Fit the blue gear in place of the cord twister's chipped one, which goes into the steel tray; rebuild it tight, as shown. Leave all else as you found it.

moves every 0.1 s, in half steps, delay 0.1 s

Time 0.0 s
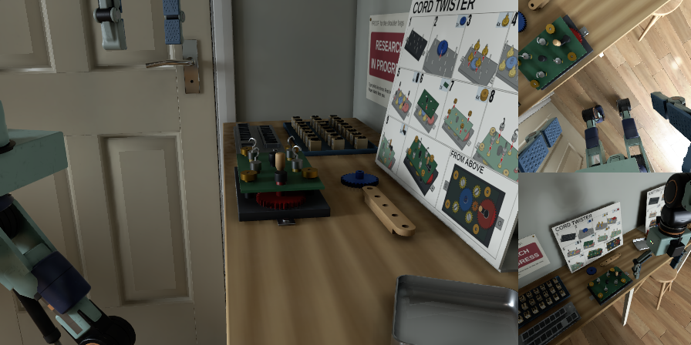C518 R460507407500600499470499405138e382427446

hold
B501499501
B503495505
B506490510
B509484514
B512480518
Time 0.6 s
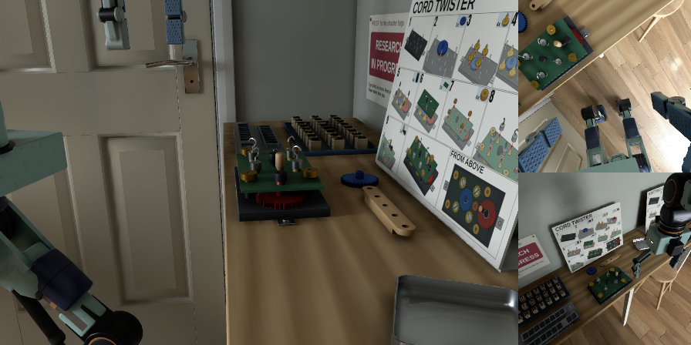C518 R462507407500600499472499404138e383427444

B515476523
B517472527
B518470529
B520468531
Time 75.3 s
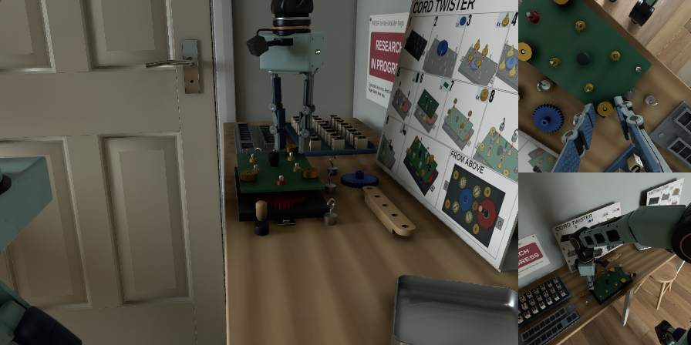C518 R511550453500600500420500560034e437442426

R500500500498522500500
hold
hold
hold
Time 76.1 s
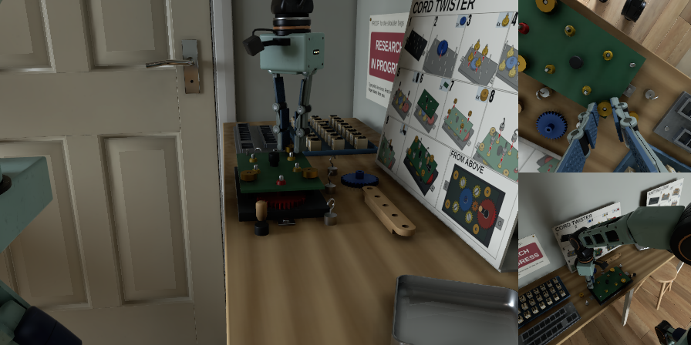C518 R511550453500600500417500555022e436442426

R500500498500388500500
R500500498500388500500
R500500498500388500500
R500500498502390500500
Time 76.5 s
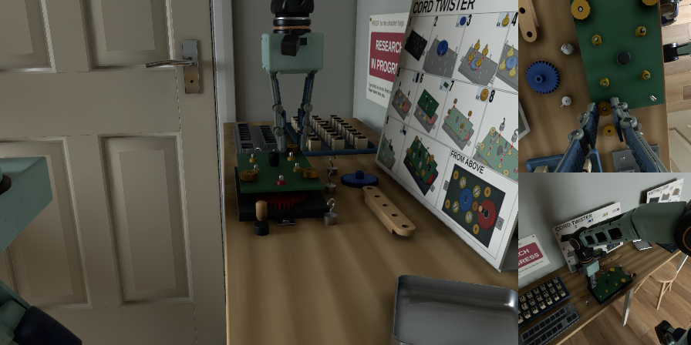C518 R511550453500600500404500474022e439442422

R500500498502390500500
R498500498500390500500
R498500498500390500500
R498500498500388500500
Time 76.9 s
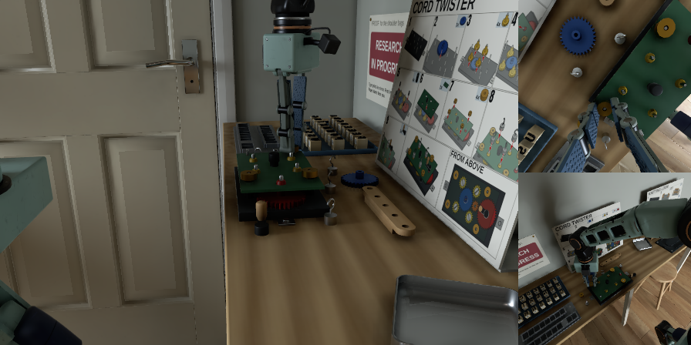C518 R511550453500600500455500411022e441442417

R498500498502388500500
R498500498502388500500
R498500498500388500500
R498500498500392500500
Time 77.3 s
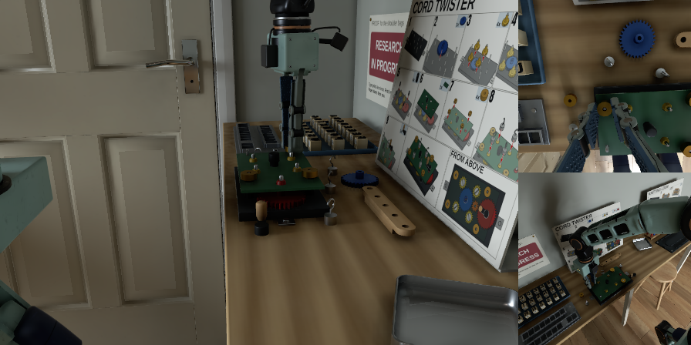C518 R511550453500600500537500407022e443442412

R498500498500388500500e517506470
R498500498500388500500
R498500498500390500500
R498500498500388500500
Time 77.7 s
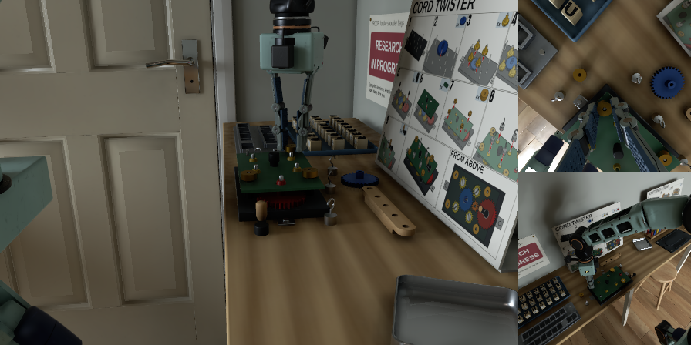C518 R511550453500600500594500466022e446443407

R498500498500388500500
R498500498502388500500
R498500498502386500500
R498500498500388500500
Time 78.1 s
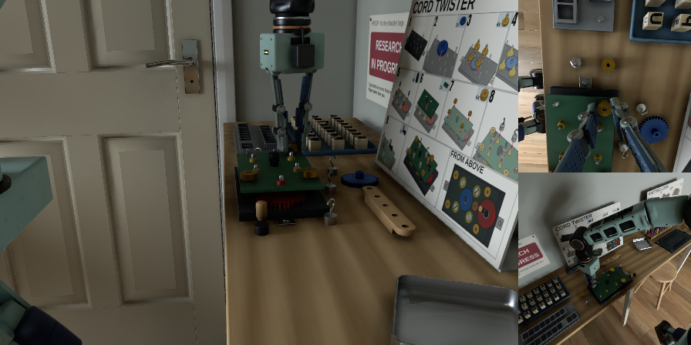C518 R511550453500600500588500548022e449445401

R498500498500390500500
R498500498500392500500
R498500498500398500500
R498500498500434500500
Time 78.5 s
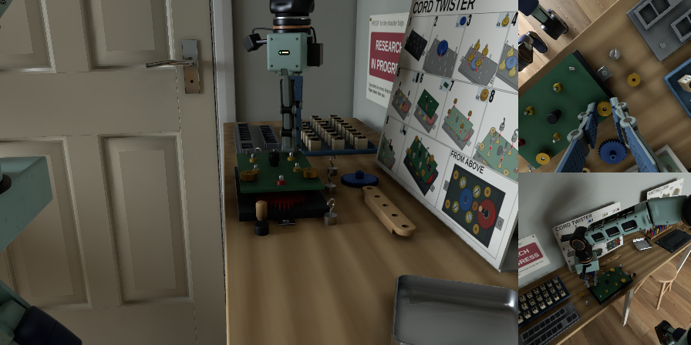C518 R511550453500600500523500597022e453448396

R498500498500478502500
hold
hold
R498500498500500500511
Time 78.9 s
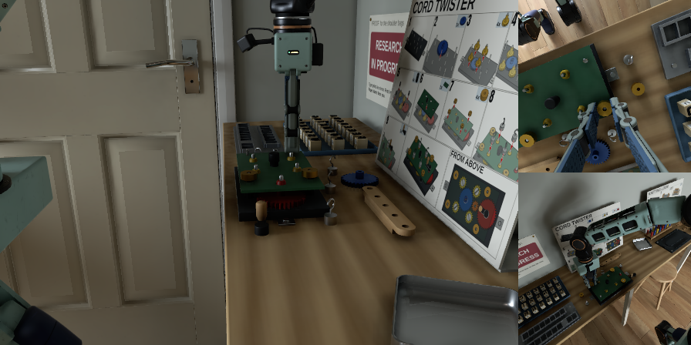C518 R511550453500600500504500600022e454450394

hold
R498500500
hold
R500500500500510500500
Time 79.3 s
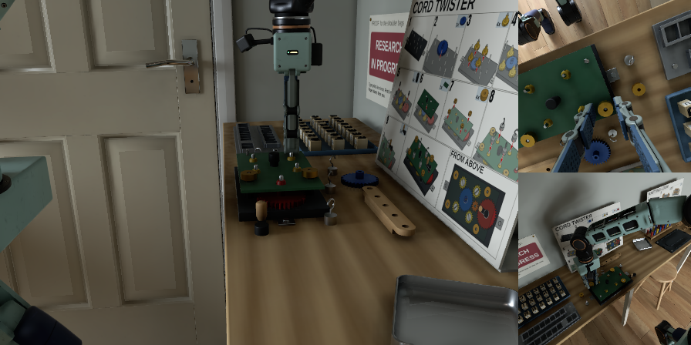C518 R511550453500600500504500600033e454450394

R500500500500548500500
R500500500500588500500
R498500502500608502500e486488522
R500500500500610502500
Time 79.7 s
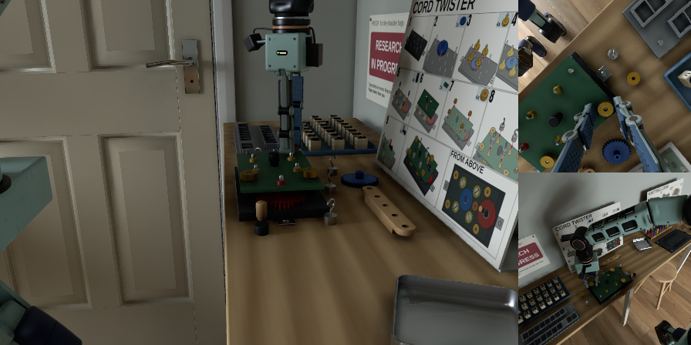C518 R511550453500600500547500588033e452448396

R502500500498612500500
R500500500498612500500
R500500500500610500500
R500500500500608500500
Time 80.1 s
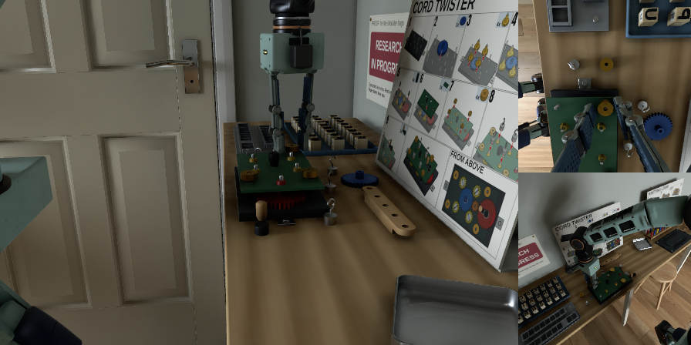C518 R511550453500600500597500522033e449445402

R500498500498612500500
R500500500498610500500
R500500500500610500500
R500500500500612500500
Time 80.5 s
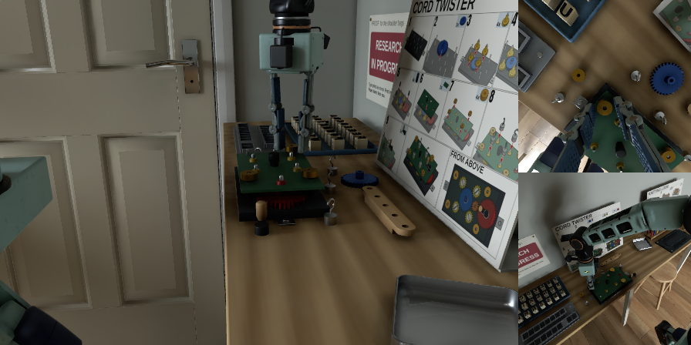C518 R511550453500600500582500443033e446443407

R500500500500612502500
R502500500500610502500
R502500500498610500500
R500500500498610500500
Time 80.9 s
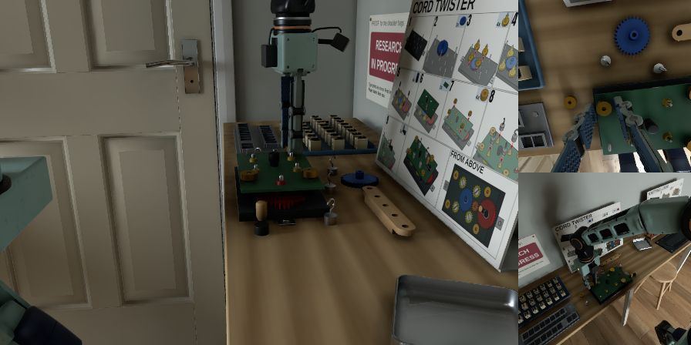C518 R511550453500600500511500401033e443442412

R500500500500612500500e491498515
R500500500500612500500
R500500500500612500500
R500500502500612500500
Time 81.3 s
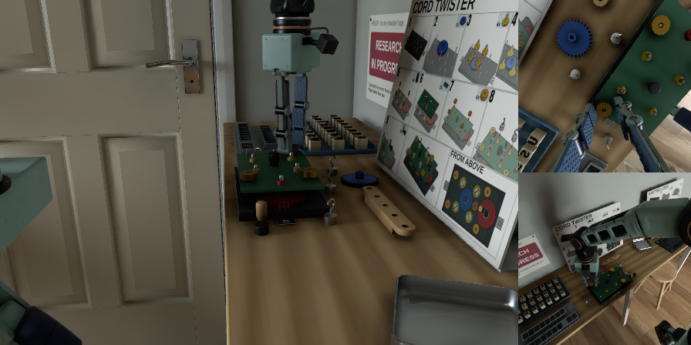C518 R511550453500600500433500426033e441442417

R500500500500610502500
R500500500500610502500
R500500500498612500500
R500500500498612500500
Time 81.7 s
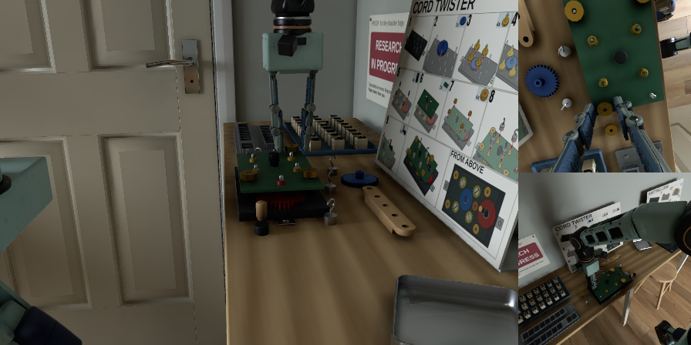C518 R511550453500600500400500501033e438442422

R500500500500610500500
R500500500500602500480
R500500500500562500500
R500500500500522500500
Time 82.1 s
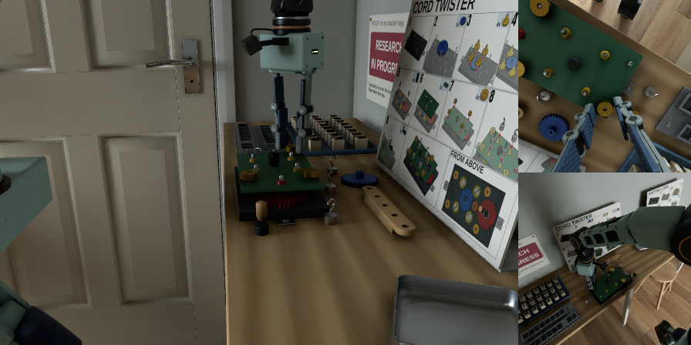C518 R511550453500600500430500571029e436442427

hold
hold
hold
R500500498500492500500
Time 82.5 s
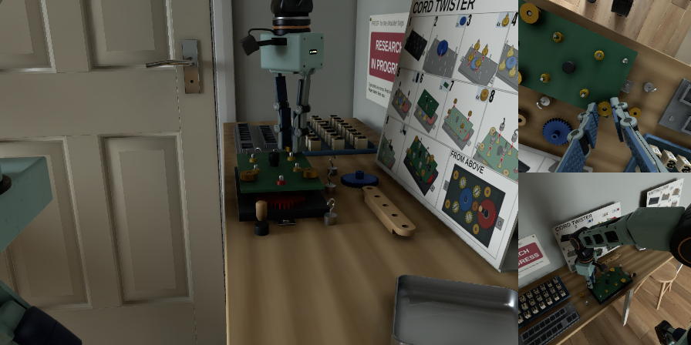C518 R511550453500600500433500574022e436442427

R500500498500452500500
R500500498500410500500
R500500498500392500500
R500500498500390500500
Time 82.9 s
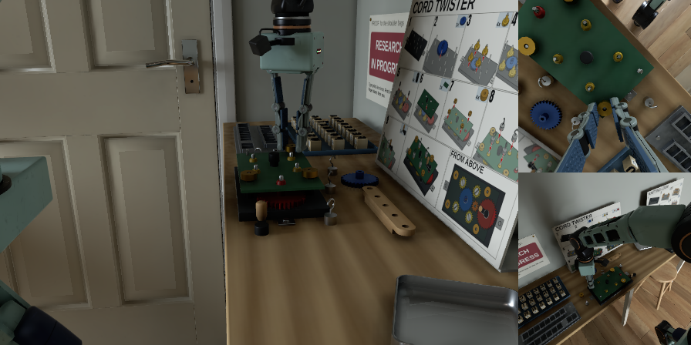C518 R511550453500600500407500536022e437442425

R500500498500388498500
R500500498500388498500
R500500498500390500500
R500500498500390500500
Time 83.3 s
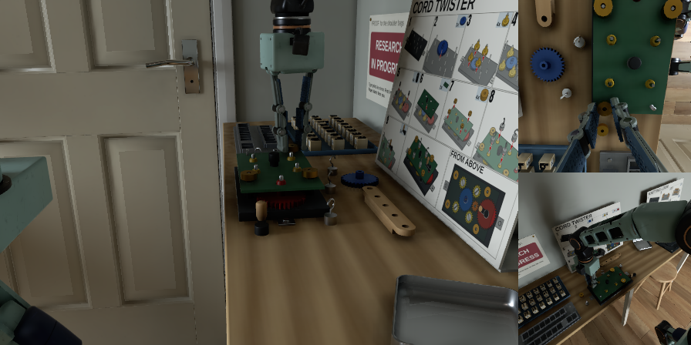C518 R511550453500600500411500455022e439442421

R500500498502388500500
R500500498502386500500
R498500498500388500500e513502471
R498500498500386500500
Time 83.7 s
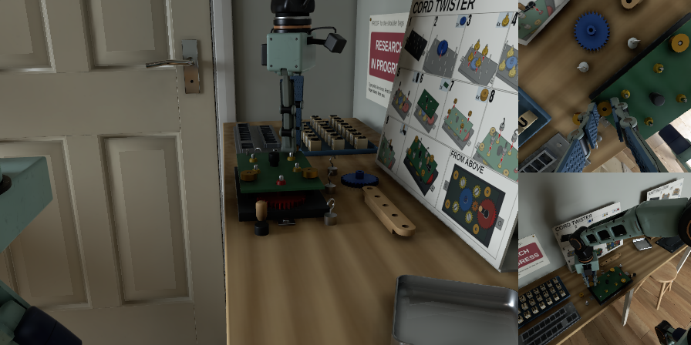C518 R511550453500600500475500403022e441442416

R498500498502388500500
R498500498502390500500
R498500498500388500500
R498500498500390500500
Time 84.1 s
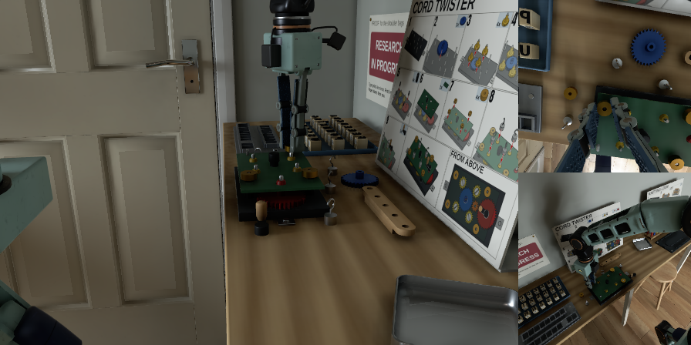C518 R511550453500600500556500417022e444442410

R498500498500390500500
R498500498500388500500
R498500498500390500500
R498500498500388500500
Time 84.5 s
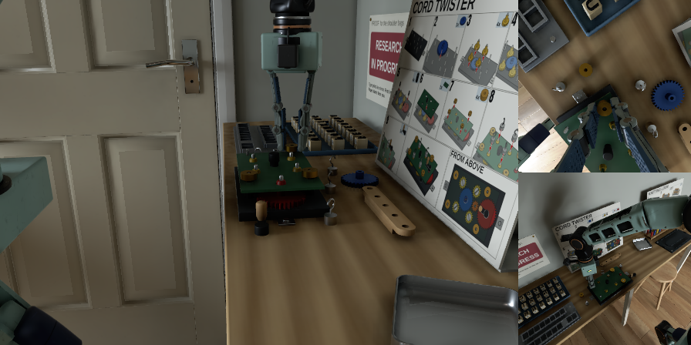C518 R511550453500600500600500497022e448444404

R498500498502388500500
R498500498502388500500
R496500498500388500500
R496500498500388500500
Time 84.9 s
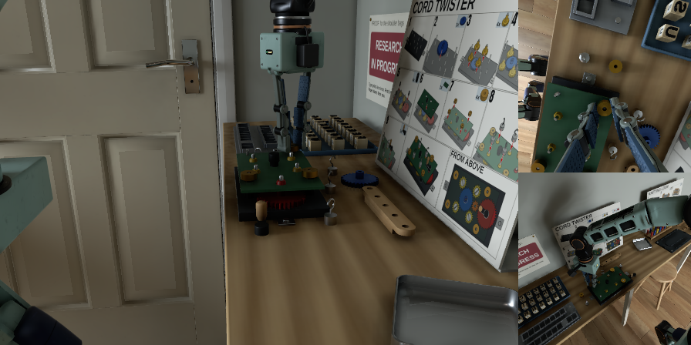C518 R511550453500600500576500565022e450446400

R496500498500386500500e521520466
R496500498500394500500
R496500498502436502500
R496500498500478502500
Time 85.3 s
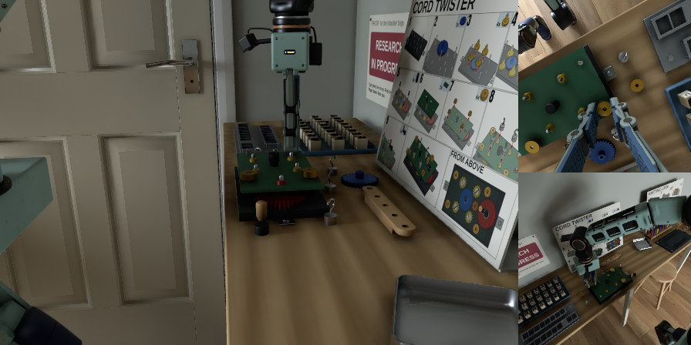C518 R511550453501600500509500600022e454450394

R496500498500496502500
hold
hold
R500500500500500500500
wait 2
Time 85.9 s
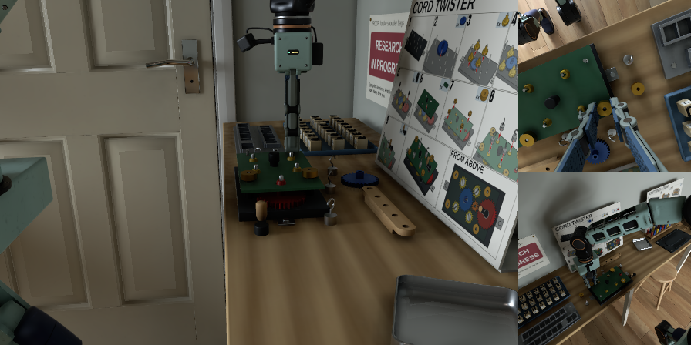C518 R511550453500600500504500600022e455450393

hold
R500500500500500500512
hold
hold
hold
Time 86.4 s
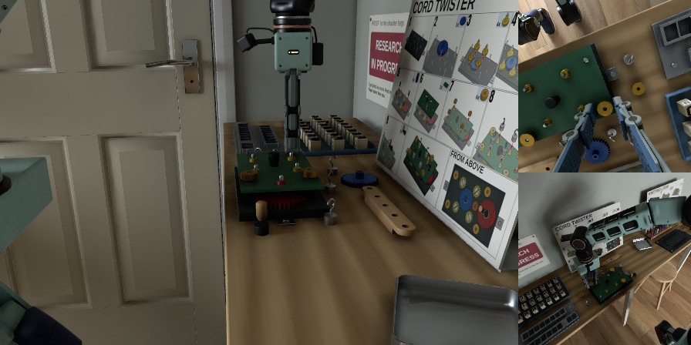C518 R512550453500600500504500600034e455450393

R498500500500504500500
R498500500500540500500
R498500500500582502500
R498500500500604502500
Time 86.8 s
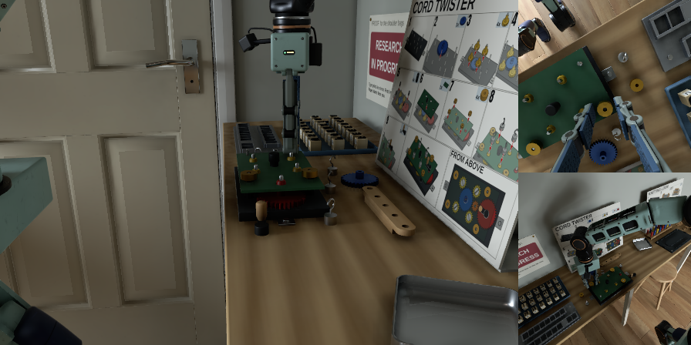C518 R511550453500600500525500597034e454450394

R500500500498610500500
R500498500498612500500
R500498500498612500500
R500500498498612500500
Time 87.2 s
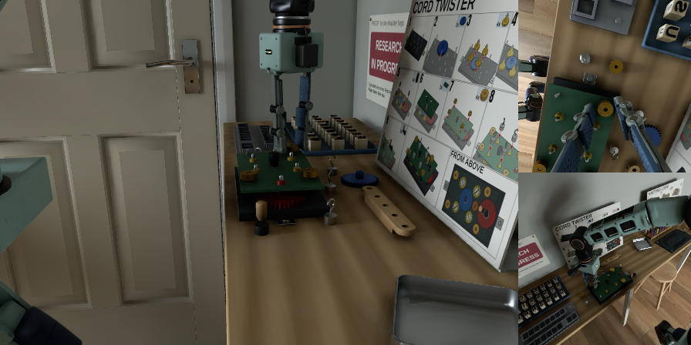C518 R511550453500600500589500546034e450446400

R500500500500610500500
R500500500500610500500
R500500500500612500500
R502500500498612500500
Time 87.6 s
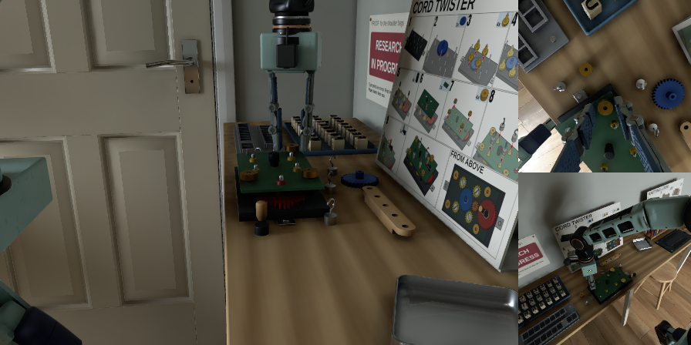C518 R511550453500600500589500455034e446443407

R500500500498612502500
R500500500500610502500
R500500500500612500500
R500500500498612500500e490496517
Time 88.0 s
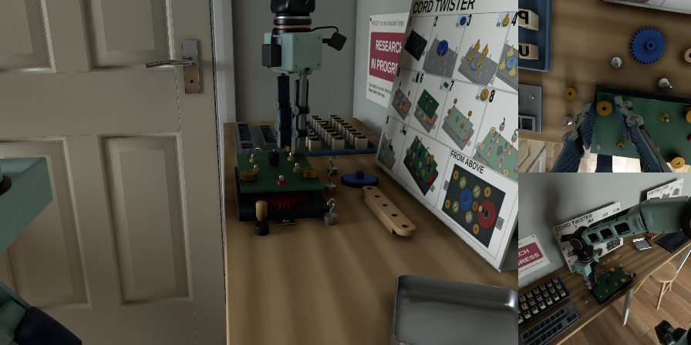C518 R511550453500600500535500406034e444443411

R500500500498610500500
R502500500500610500500
R500498500500610500500
R500500500500610500500
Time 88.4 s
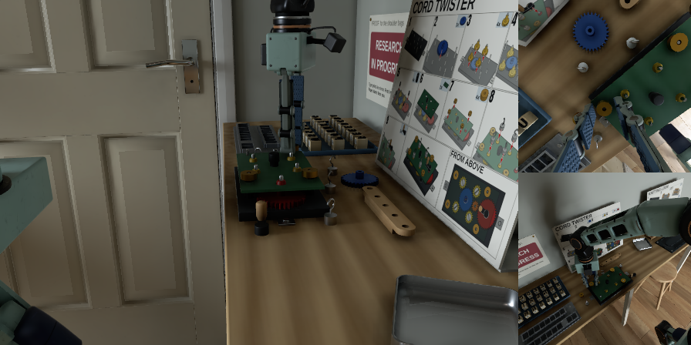C518 R511550453500600500454500411034e441442415

R500500500500612500500
R500500500500612502500
R500500500498612502500
R500502500498612500500
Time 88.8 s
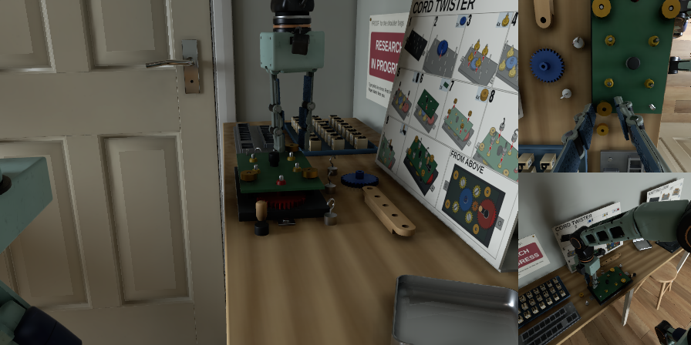C518 R511550453500600500401500486034e439442422

R500500500500612500500
R500500500500612500500
R500500500498606500479
R500500500498572500500
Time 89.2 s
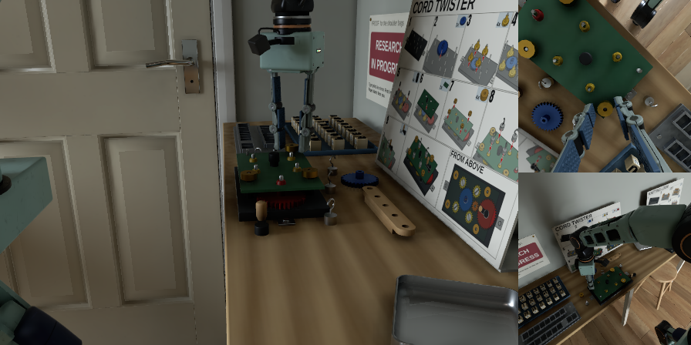C518 R511550453500600500417500556034e437442425

R500500500500530500500
hold
hold
hold
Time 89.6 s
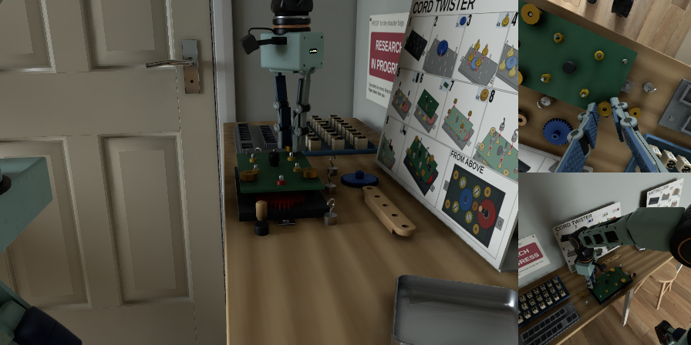C518 R511550453500600500433500574022e436442428

R500500498500496500500
R500500498500462500500
R500500498500418500500
R500500500500394500500
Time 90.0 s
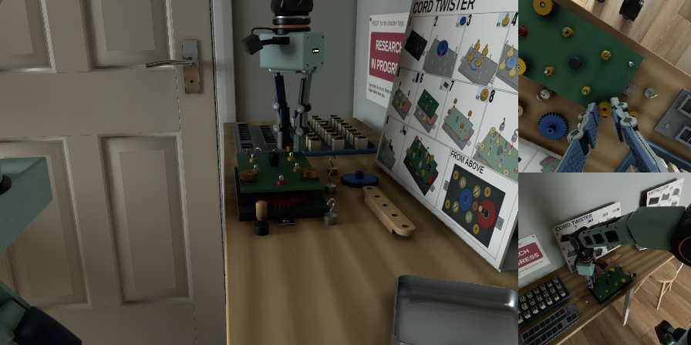C518 R511550453500600500419500558022e436442427

R500500500500388500500
R500500500502390500500
R500500498502390500500
R500500498502388500500e513500471
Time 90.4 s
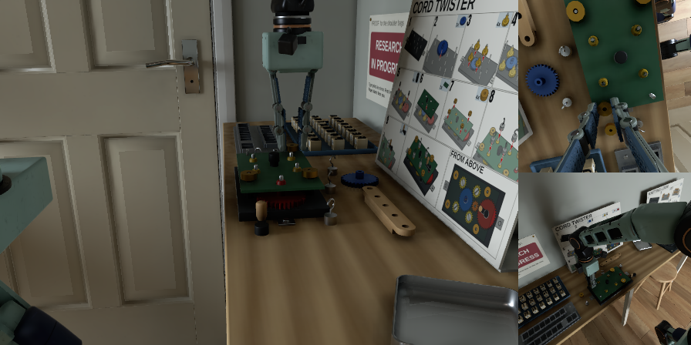C518 R511550453500600500405500468022e439442421

R500500500500388500500
R498500500500390500500
R498500498502390500500
R498500498502390500500
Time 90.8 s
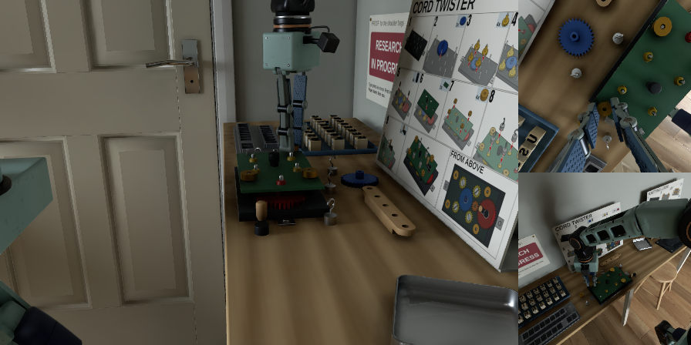C518 R511550453500600500451500413022e441442417

R498500498502388500500
R498500498500390500500
R498500498500390500500
R498500498502390500500
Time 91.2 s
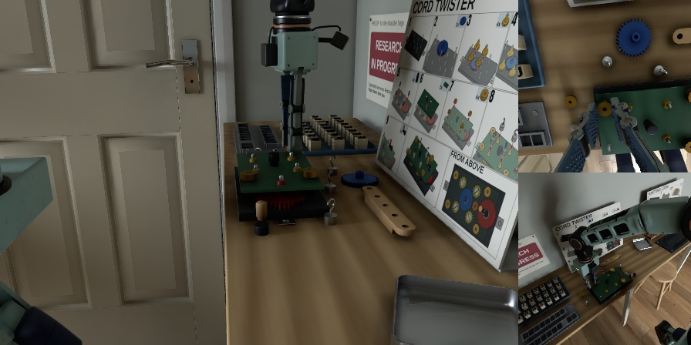C518 R511550453500600500534500406022e443442412

R498500498502390500500
R498500498500390500500
R498500498500390500500e517510472
R498500498500390500500
